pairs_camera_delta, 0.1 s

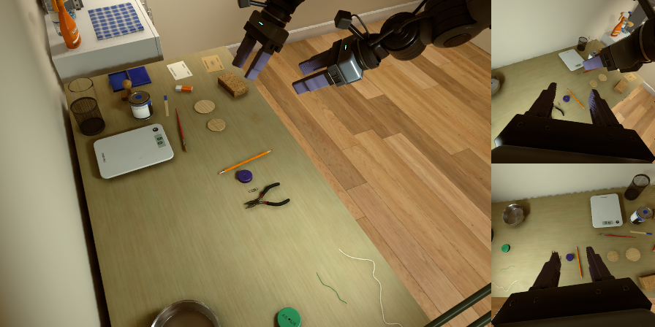R -1 -228 896, -49 76 42, -51 -65 57, 50. L 123 -185 800, -78 21 58, 28 -72 64, 62. Base. Camera 1611, 0 -66 -75

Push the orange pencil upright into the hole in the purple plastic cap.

R: position x=+1 y=+7 z=+8 rotation rx=+0.0 ry=+0.0 rz=+0.0 | L: position x=+0 y=+7 z=+8 | base forward=+0 left=+0 turn_left=+0.0
